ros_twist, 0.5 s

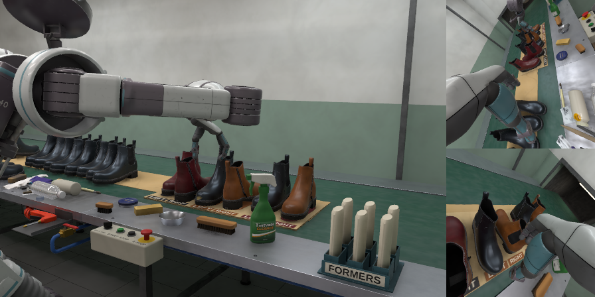R 698 -94 965, -10 -1 -99, 77 -64 -7, 81, tips 22 7 153, 30 108 155, 6 108 154. L 429 555 1108, 21 18 -96, -67 74 -1, 119, tips 21 14 152, 30 -130 154, 6 -130 154. Base. Camera -403 -1236 1253, 71 68 -16, 69 -72 1

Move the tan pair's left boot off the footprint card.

right_twist: {linear: {x: 0.143, y: -0.108, z: 0.019}, angular: {x: -0.07, y: 0.13, z: -1.00}}
right_gripper: {position: 0.062}
right_thumb: {thumb_x: 0.001, thumb_y: 0.032, thumb_z: -0.002}
right_index: {index_x: 0.000, index_y: -0.021, index_z: -0.001}
right_middle: {middle_x: 0.000, middle_y: -0.014, middle_z: -0.001}
left_twist: {linear: {x: 0.000, y: 0.000, z: 0.000}, angular: {x: 0.00, y: 0.00, z: 0.00}}
left_gripper: {position: 0.119}
left_thumb: {thumb_x: 0.000, thumb_y: 0.000, thumb_z: 0.000}
left_index: {index_x: 0.000, index_y: 0.000, index_z: 0.000}
left_middle: {middle_x: 0.000, middle_y: 0.000, middle_z: 0.000}
cmd_vel: {linear: {x: 0.000, y: 0.000}, angular: {z: 0.000}}
